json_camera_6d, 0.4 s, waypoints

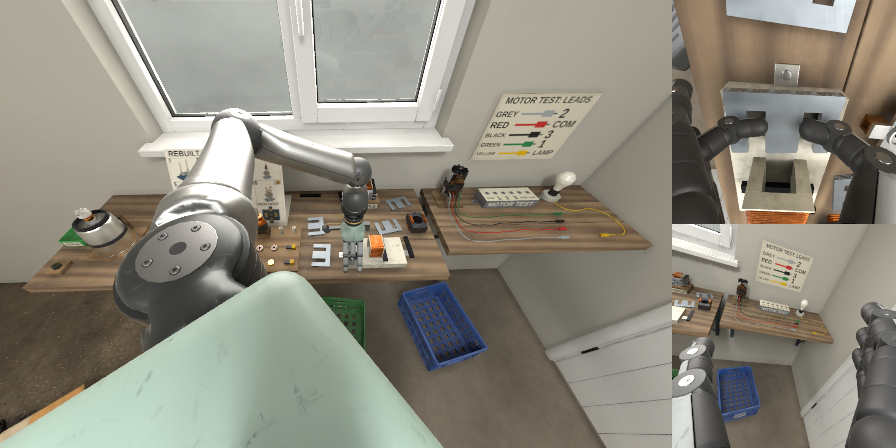R 581 235 73, 16 -63 76, 92 -19 -35, 126, tips 0 -75 145, 23 74 147, 0 74 147, -23 74 147. L 52 87 789, 0 68 74, -3 -74 68, 25, tips 0 22 130, 23 -84 143, 0 -21 130, -23 -87 141. Base. Head 50 47. Camera 680, 0 -68 -74
{"right": {"position": [0.581, 0.235, 0.073], "rotation": [-0.362, -0.751, -0.552, 0.918, -0.186, -0.349], "gripper": 0.126, "thumb": [0.000, -0.075, 0.145], "index": [0.023, 0.074, 0.147], "middle": [0.000, 0.074, 0.147], "ring": [-0.023, 0.074, 0.147]}, "left": {"position": [0.052, 0.087, 0.789], "rotation": [-1.000, 0.020, -0.022, -0.030, -0.736, 0.677], "gripper": 0.025, "thumb": [0.000, 0.022, 0.130], "index": [0.023, -0.084, 0.143], "middle": [0.000, -0.021, 0.130], "ring": [-0.023, -0.087, 0.141]}, "base": [0.000, 0.000, 0.000], "head": [0.879, 0.828]}

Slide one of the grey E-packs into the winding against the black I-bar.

{"right": {"position": [0.581, 0.235, 0.074], "rotation": [-0.363, -0.750, -0.553, 0.918, -0.187, -0.350], "gripper": 0.126, "thumb": [0.000, -0.075, 0.145], "index": [0.023, 0.074, 0.147], "middle": [0.000, 0.074, 0.147], "ring": [-0.023, 0.074, 0.147]}, "left": {"position": [0.076, 0.090, 0.794], "rotation": [-0.999, 0.027, -0.028, -0.039, -0.775, 0.631], "gripper": 0.010, "thumb": [0.000, 0.007, 0.121], "index": [0.023, -0.084, 0.143], "middle": [0.000, 0.000, 0.117], "ring": [-0.023, -0.089, 0.140]}, "base": [0.000, 0.000, 0.000], "head": [0.879, 0.828]}
